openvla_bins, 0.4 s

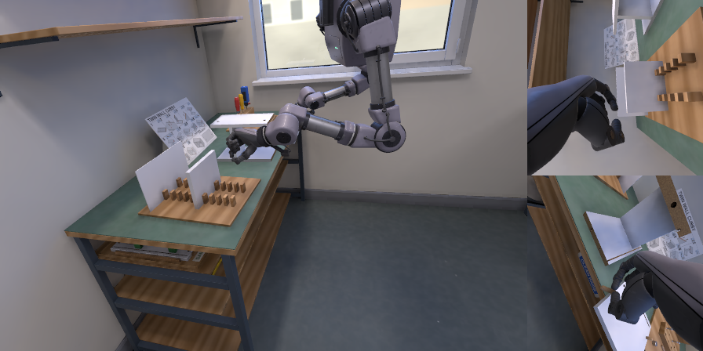R 149 -225 1557, 13 69 71, -96 26 -8, 0, tips 15 38 108, 22 54 109, 5 44 63, -12 42 56, -28 40 52. L -112 -56 965, -73 68 12, 41 57 -71, 6, tips 16 -31 108, 22 -62 110, 5 -43 74, -11 -40 66, -27 -38 59. Base. Camera 1417, -11 -88 -47

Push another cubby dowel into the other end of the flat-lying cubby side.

104 121 144 173 118 153 0 128 128 128 128 128 128 128 128 128 128 128 128 128 128 128 128 128 128 128 128 128 18 128 128 128 128 128 128 128 128 128 128 128 128 128 128 128 128 128 128
